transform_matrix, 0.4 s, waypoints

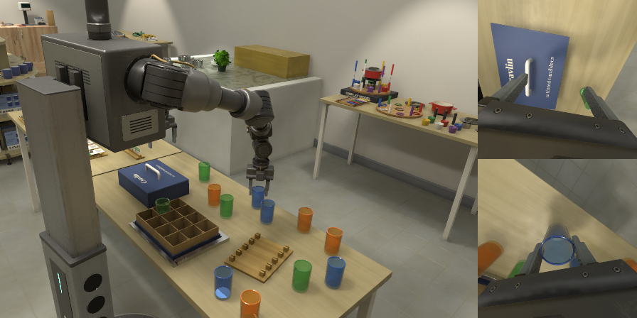R 596 -182 872, 0 1 -100, 63 -78 -1, 56. L 460 282 995, 0 0 -100, 98 -18 0, 110. Base. Camera -519 -1025 1654, 69 59 -41, 67 -74 4
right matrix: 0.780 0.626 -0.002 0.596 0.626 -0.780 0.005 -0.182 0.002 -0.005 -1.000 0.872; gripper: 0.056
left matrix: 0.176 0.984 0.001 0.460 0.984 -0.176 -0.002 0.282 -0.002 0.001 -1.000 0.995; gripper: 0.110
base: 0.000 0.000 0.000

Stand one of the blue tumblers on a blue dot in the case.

right matrix: 0.781 0.625 0.005 0.594 0.625 -0.781 0.005 -0.180 0.008 -0.001 -1.000 0.892; gripper: 0.048
left matrix: 0.176 0.984 0.001 0.460 0.984 -0.176 -0.002 0.282 -0.001 0.001 -1.000 0.995
base: 0.000 0.000 0.001
